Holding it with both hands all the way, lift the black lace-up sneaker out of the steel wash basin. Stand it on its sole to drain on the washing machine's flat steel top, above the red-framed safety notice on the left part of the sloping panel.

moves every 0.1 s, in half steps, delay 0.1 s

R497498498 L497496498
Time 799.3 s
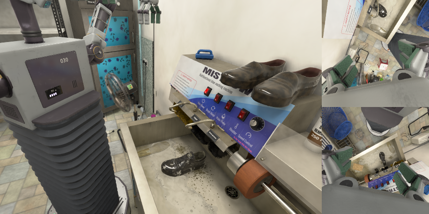C530 R452495389500600500541500591112e377471330 L488511471500600499461499408112e417487534

R496502500 L497502498
R496514500e503516502 L496514500e503516499
R495528497e503534502 L496528500e501532498
R495542497e503546499 L496542500e504544498
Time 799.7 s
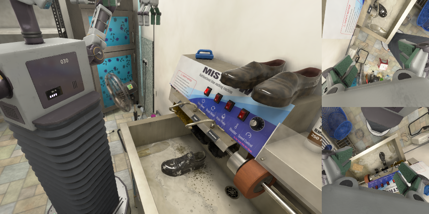C530 R452498389499600500541500591112e377471330 L488514471500600499461499408112e417488535

R497550498e505546496 L497548498e504546500
R496544500e504544498 L497544498e504542500
R496536500e503540502 L497536498e502538497
R496534500e503540502 L496534500e502538497
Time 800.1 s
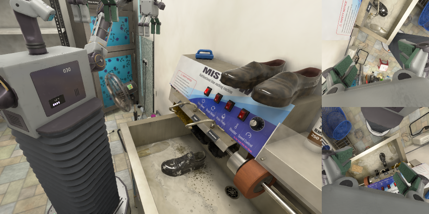C530 R452508389499600500541500591112e377481329 L488525471500600499461499408112e417498535

R496536500e503540502 L496534500e504540498
R497536498e503542502 L496536500e504540498
R497536498e503542502 L497536498e504540498
R497532498e504540505 L497530498e503536495
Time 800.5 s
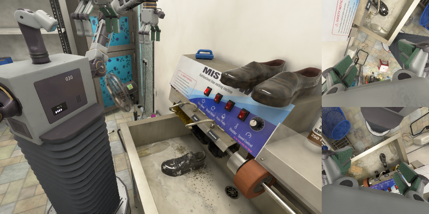C530 R452517389499600500541500591112e377490329 L488534471500600499461499408112e417507535

R497518498e505532508 L497516498e502526494
hold
hold
hold
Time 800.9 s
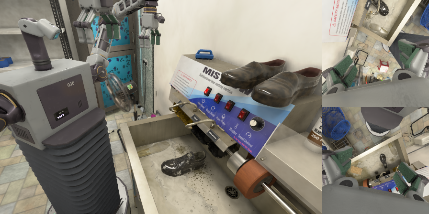C530 R452521389499600500541500591112e377497330 L488537471500600499461499408112e417513534

hold
hold
R499512497502508497500e506508483 L496530500490502508500
R502528497505518492500e507514467 L496562500479504515500
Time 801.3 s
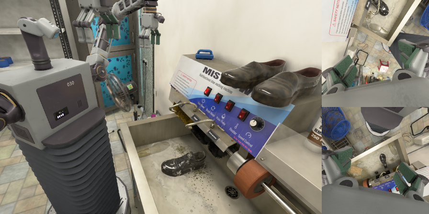C530 R452521389500600500542500591112e377497330 L488538471499600498460498408112e417513534

R507540497506522490500e504518460 L496580500474504519500
R507544497506526490500e502518459 L494586498473504521500
R506548494508530488500e498518458 L493592493471504519500e530580550
R508552491509530487500e499522457 L490596489471504519500e529584544
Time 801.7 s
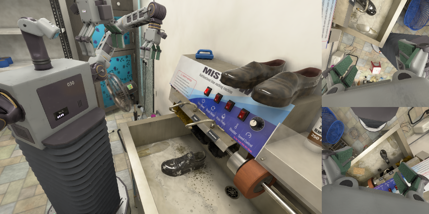C530 R454530389508600504558492581112e377500322 L488557471484596478460474412112e423526545

R509556489509532487500e502524459 L489596484475506520500e528578534
R510558488508532488500e507526459 L490594482478506519500e524566525
R511560486509532489500 L491592480480506516500e525566521
R513560487511534490500 L492588476483506513500e527566517
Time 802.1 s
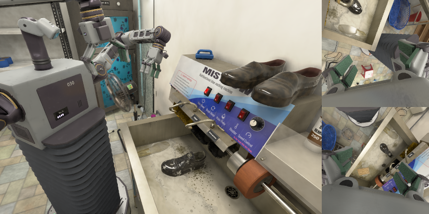C530 R457544387518598507575482564112e377505312 L486579467469587461462451421112e428543553

R512562489511534490500 L489584472486504510500
R513562487511532490500 L489582469492504509500
R514564485510532492500 L489578465494504506500
R515568484512534493500 L491572461496504502500
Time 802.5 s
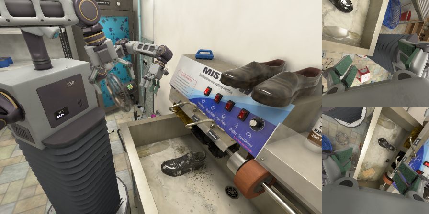C530 R461558384527596509587472541112e374507307 L484599460460580455463441428112e433554556

R517570485512534493500e510516485 L493568460500502500500
R519570486512532493500e517518485 L496566457503500499500
R519570489512532496500 L497562456505500496500
R519572489512534496500 L499560454507498493500
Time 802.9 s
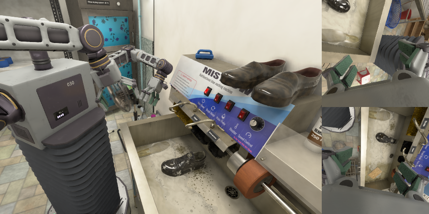C530 R466575381534594509593465514112e375510304 L484615451458580456463441429112e442565554

R518574490512534496500 L500556452510498492500
R520574491515532495500e520498513 L502552452513496491500
R523576493514532497500e528500516 L505550451515494488500
R523576493515532498500e544516505 L508548450514492485500e542580453
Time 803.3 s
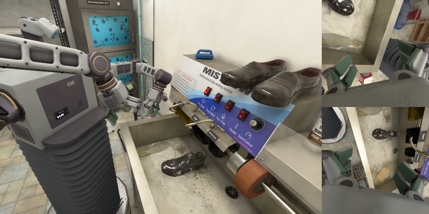C530 R471592379538592509592463486112e378510306 L484628440464585462461449423112e452587549

R524578496515532498500e551518506 L512546451515490484500e541566450
R524580499515532498500e550508522 L517542451515490484500e541552448
R526582504516532501500e555504537 L522542455516488482500e538544448
R527580510516532501500e559504542 L527542458516484482500
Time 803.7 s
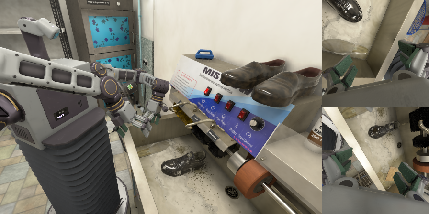C530 R478610379541591510585466460112e388512309 L488639429476593471461464415112e461603538

R527580513517532499500 L529540462516482482500
R531582515517532499500 L535540463516480479500
R530584519516532501500e573530542 L542540468514476478500
R530584524516532501500e577548528 L546542472511474479500
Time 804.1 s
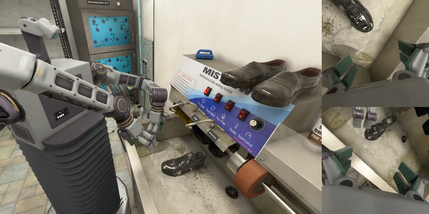C530 R485629382543590511572473436112e401514319 L496649421493598481470480407112e468611527

R531582527516532501500 L551542476510474478500
R532580532518530502500 L555542481508472477500
R531578537516528501500 L558542487505470477500
R530576538516528501500e561568531 L561540494502470478500
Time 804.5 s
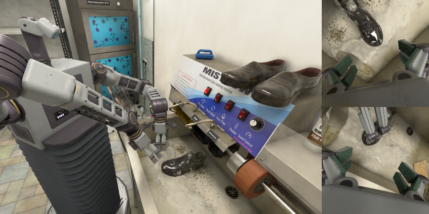C530 R492649389543590512555484418112e417525326 L508659415513599489488491401112e472616518

R529574540516528501500e557574527 L563540498500470478500
R528570542514526500500e552578523 L564542503496470481500
R528564542514524500500e544576524 L565540506496470481500
R525558539512522500500e538576522 L560538510495472482500
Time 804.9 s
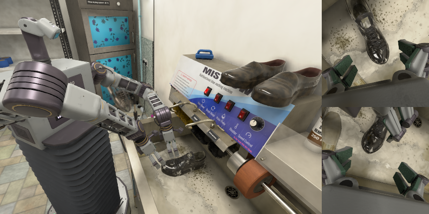C530 R498665398544589513537495407112e429540333 L523668415529595493509490401112e472620514

R521546535510518499500e529574507 L550532511494476484500
R515534529508514498500e520570494 L540524511494482487500
R508518514506508499500e512548493 L522512507497490493500
Re503518495
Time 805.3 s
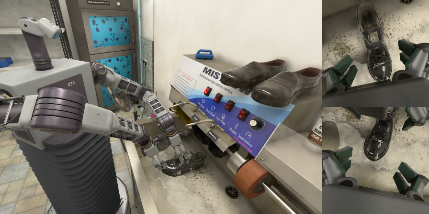C530 R503676405545588514525502403112e436555335 L533675416540592495524484404112e471623512

hold
L496498502
hold
hold
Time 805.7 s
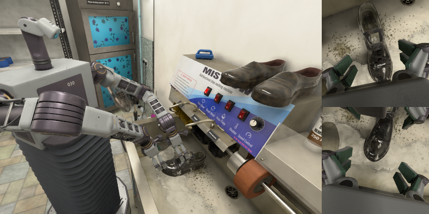C530 R503676405545588514525503403112e436557334 L533676417540591495524484404112e471623512

R497496498 L497496501
R497494498 L496494500
hold
R496496500
hold
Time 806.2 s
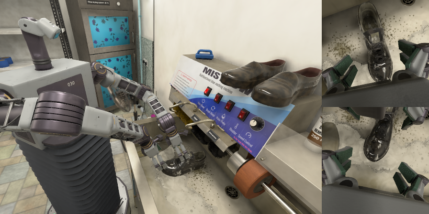C530 R503675405545588514525503403112e436557334 L533675417540591495524484404112e471623512

hold
R508518503500502500500e507534497 L511516498
R519540507e512570496 L524538496500502500500
R527558510500502500500e512594496 L534554495
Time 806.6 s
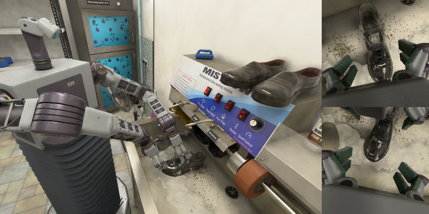C530 R504677406546588514524503403112e437559333 L534677417540591495524484404112e471623512

R531562510500502500500e510592506 L538556496498502499500
R531558508e506590509 L534552498e499512487
R525548509e502578511 L529546499e501514477
R518536505499502497500e500554514 L524532499e499512476
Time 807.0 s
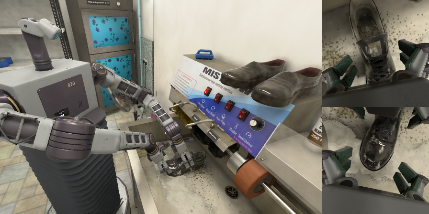C530 R511691408545588513523503403112e439579334 L542690416540592494523484404112e471627508

R514528504e499544513 L515524498500500500460
R509516501e497530505 L509512501500500500460
R503506499500500500460 L503504499501500498460
R498500499500500500460 L501500498501500498460
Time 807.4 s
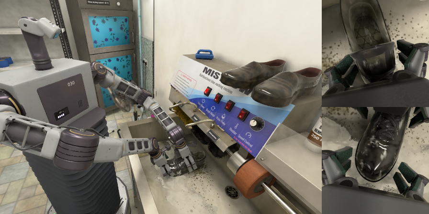C530 R515698409546588512522502403112e438588336 L547696416540592494523484404101e471628504

R497498501501500498460 L500498496498502499460
R498500499501500498460 L499500497498500499490
R500502500500500500490 L498502499500500500490
R501502498502498501490 L498502499498500499490
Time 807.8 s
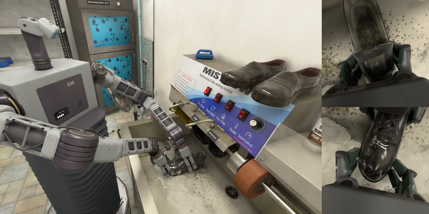C530 R514698409546588512522502402086e438588336 L547696416540591495523485404076e471629503

R501502498502498501490 L498502499498500499490
R501502498502498501490 L498502499498502499490
hold
hold
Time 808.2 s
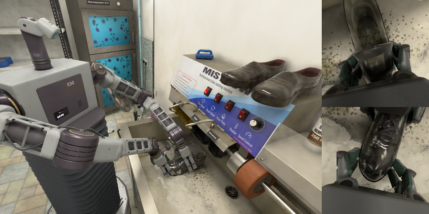C530 R514698410546588512522502402085e438588336 L547696416540591495523484404075e471629504

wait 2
R497480498500494500500 L493478503498496499500
R492456495500488500500 L488456507498490499500
R484448488498478499500 L476446511497480498500
R475456484497470501500 L463454517495472497500
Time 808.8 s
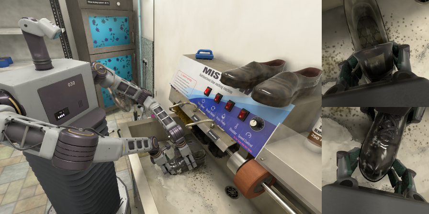C530 R514694409546588513526501403085e438585334 L547692417540591496527484405075e471628505

R466462483496466502500 L453462518494470498500
R463460484496468502500 L448462514494470501500
R453446484496472507500e485448467 L440454512493476507500
R443430485494480513500e483436470 L433444505492482512500e491498518
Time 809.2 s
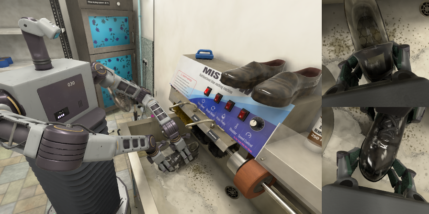C530 R508685405541589520548498412085e436576326 L537684420541591503549481415075e469627509

R440416490495490516500e481434474 L436434497491494513500e496496514
R439412495495502518500 L442432491492504516500
R444406498496508517500 L449426487492510516500
R446406499499512516500 L451426483495514516500
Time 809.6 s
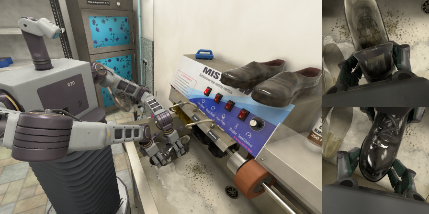C530 R496669403530594518555498416085e432560320 L524672420531595501557482420075e468626513

R449406498500516514500 L456422479496518514500
R453404499500518514500e473450483 L459418479496520514500
R455402500501518513500e471450486 L459414479497520512500
R457400501502518508500 L462412478496520510500e529468485
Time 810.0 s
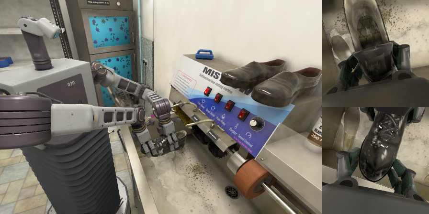C530 R485649403522597513545502411085e426548317 L515655417520598495549486414075e471622512

R461400501502518504500 L465406477497520505500e531460484
R466398502504516500500 L468402480499520502500
R468400501505516496500 L471400482498518499500
R474402500503512492500 L476398485497516493500
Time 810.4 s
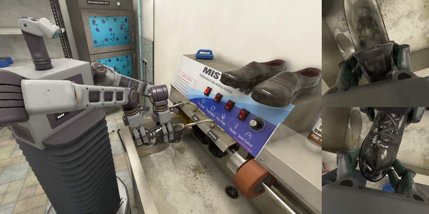C530 R476628403520598510531503405085e418536314 L508635412514599492537488408075e478615508

R480406502501510487500 L481398488496512491500
R486410503504508483500 L488400492497510486500
R492420505502506482500 L493408496497508486500
R500430504502504482500e468472498 L499418497497506486500e517450496
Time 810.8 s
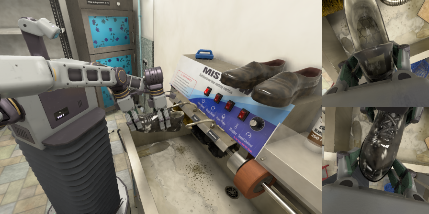C530 R472608403529595508523501403085e409526312 L504614410520597490528485405075e484607502

R504442505502500485500e475478498 L503432499498504489500e516446505
R505452503503500488500 L502444501498504489500e510458506
R503470502 L500466500e504480505
R500486500502498497500 Le500494500
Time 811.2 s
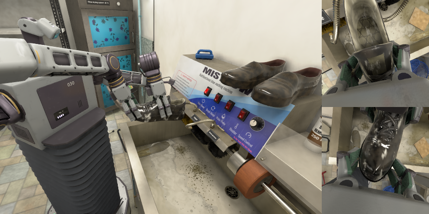C530 R472596404539592507520499402085e404520313 L505599410529595489524482405075e487597501

hold
hold
R506474502501498491500 L502470501497502493500e502470511
R513450506502498485500 L510440504498502489500e505436522
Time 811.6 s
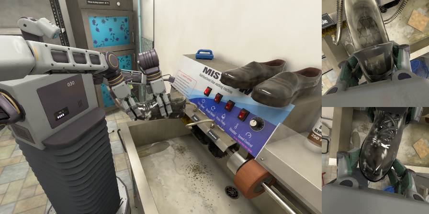C530 R472595404540591507520498402085e403519313 L506597410529595489524482405075e487596501

R521434508503496481500 L518424509499502487500e505432515
R529430511504496479500 L526418512497500486500e503450507
R540428511504494479500 L537416516500498486500e504460498
R551424513505492482500e498500499 L546414520501496487500e501448503
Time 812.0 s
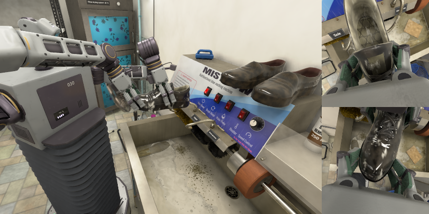C530 R477584406551586508521496402085e400516314 L510583412538592489523479405075e488583504

R560426514506488483500e511504502 L554418523502494489500e497442508
R566426516506488483500 L560420529502492489500e495444508
R569430518507486485500 L563428531503490492500e493446507
R573434520507484485500 L567432536503488495500e491448506
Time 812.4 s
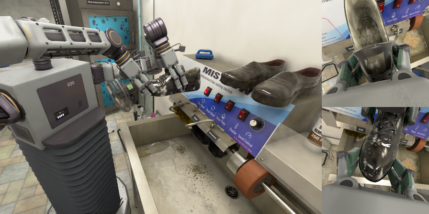C530 R490568410560579514527497404085e401516316 L523565418545589494528479406075e488570504

R577436521509482487500 L571438538502488497500e488446507
R580444523508482488500 L573444542504486498500e484438506
R584446525509480489500 L575448546503484499500e480438509
R584452528509478489500 L576454551503484499500e479438503
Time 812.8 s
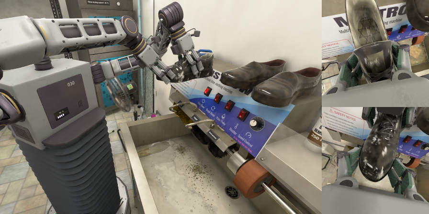C530 R507556415563574526539499408085e409520320 L539552427546589502539482410075e486557505

R583458529508478491500 L575462553502482501500e479442499
R582466531508476491500 L572470558500480500500e482450495
R578472531508476491500 L566478556500482500500e488464490
R569480530507478493500 L558488554497484501500
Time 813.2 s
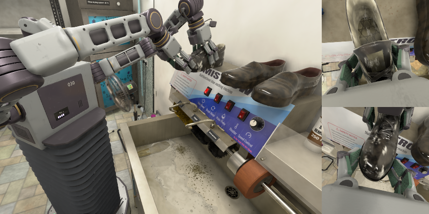C530 R527547422560569540554501416084e421528329 L556544439543590511555484418075e481543504

R562484525506480494500 L553494551497484501500
R556494524506482494500 L546500546498486499500
R548500521506484494500 L541506543498488499500
R542504520505486496500 L536512540498490499500
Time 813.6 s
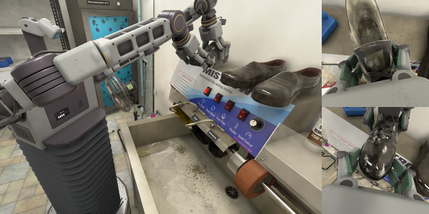C530 R542545428556565551567502426084e431538342 L569543450538591516567485428075e481540500

R536512518504488498500 L532520535498492499500
R527520513504490498500 L527526529498496499500
R515520507 L517526518499500497500
R503514499 L508520510
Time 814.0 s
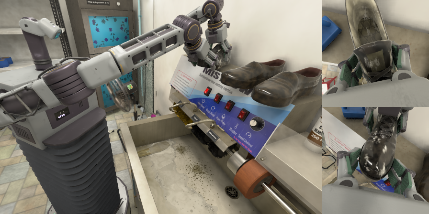C530 R552549433552563557573502432084e436544357 L576547457535592518574485435075e483542498

R496504495 L501514503501502498500
hold
hold
L498508503
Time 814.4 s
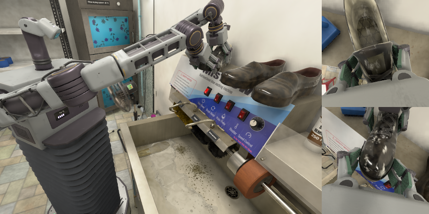C530 R553552434551563558574501433084e436546358 L577549458536591519574484435075e483542499

R495494497502500501524 L497506501500504500526
L496506500
hold
hold
hold
